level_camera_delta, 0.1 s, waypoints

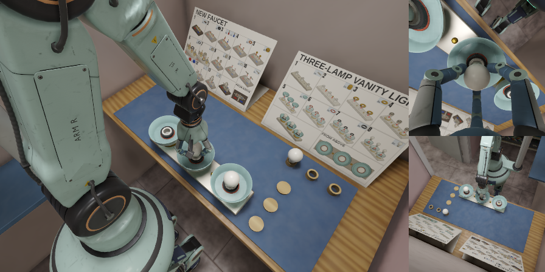R -58 607 369, -1 100 0, -85 0 53, 43, tips 0 -29 147, 26 14 147, -26 15 147. Base. Camera 743, -4 82 57, 100 4 0

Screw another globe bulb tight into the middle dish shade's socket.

R500500500500584500484t500515495i484492494m515491494
